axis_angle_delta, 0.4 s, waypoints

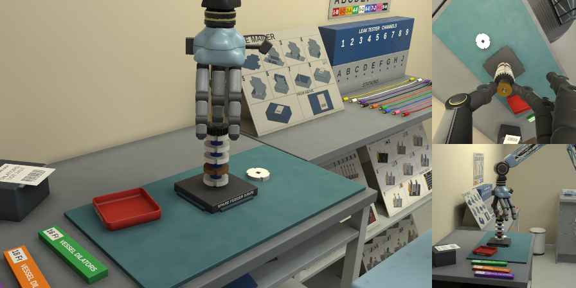R 637 38 193, 0 0 -100, -76 65 0, 24, tips 0 -24 175, 30 94 176, 0 23 177, -30 94 176. Camera -60 639 505, 70 -60 -38, -65 -76 2

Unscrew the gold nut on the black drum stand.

position: 0.2 -0.1 0.2; rotation: -0.01 -0.01 1.00 23.3; gripper: 1.0; thumb: 0.0 2.8 -1.3; index: 0.0 0.0 0.0; middle: 0.0 -4.6 -2.6; ring: 0.0 0.0 0.0
